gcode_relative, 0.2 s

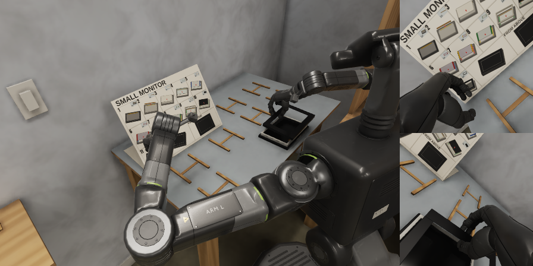R 477 -114 70, 10 0 -99, 92 37 9, 17, tips 16 30 125, 23 62 126, 7 62 126, -10 41 60, -22 40 55. L 438 421 102, 0 -1 -100, -99 -17 1, 25, tips 15 -27 124, 24 -66 125, 6 -67 125, -10 -40 66, -21 -39 59. Base. Camera -223 548 706, 73 -30 -62, -43 -90 -7

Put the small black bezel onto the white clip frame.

T1 G91 G1 X-5.4 Y15.3 Z-8.9 A0.0 B0.0 C0.0 S2.0
T2 G91 G1 X0.1 Y0.4 Z-0.2 A0.0 B0.0 C0.0 S24.3
